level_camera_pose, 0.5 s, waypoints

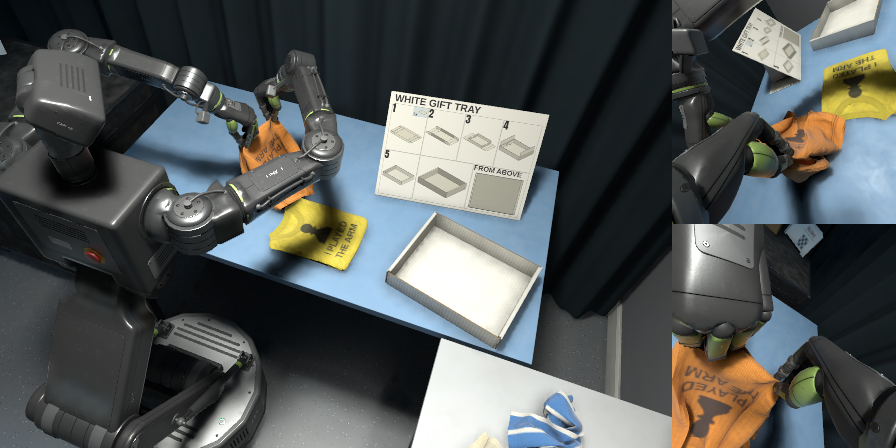R -176 916 1137, 0 100 -1, -85 0 53, 0, tips 15 35 124, 21 49 125, 2 47 125, -13 47 122, -28 49 109. L -233 914 1021, 0 100 1, -98 0 -22, 0, tips 14 -40 125, 21 -51 126, 4 -50 125, -13 -47 122, -27 -49 110. Base. Camera 1892, 1 78 63, 100 -1 0
R456729534500600499415500553000t500500500i500500500m500500500r500500500l500500500 L442728505500600501402500478000t500500500i500500500m500500500r500500500l500500500 B500500500

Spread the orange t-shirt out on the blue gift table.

R445738537500600499415500552000t505536482i497479490m503491495l500501500 L430738508500600501403500476000t506462479i498522489m501509495r500499500l500499500
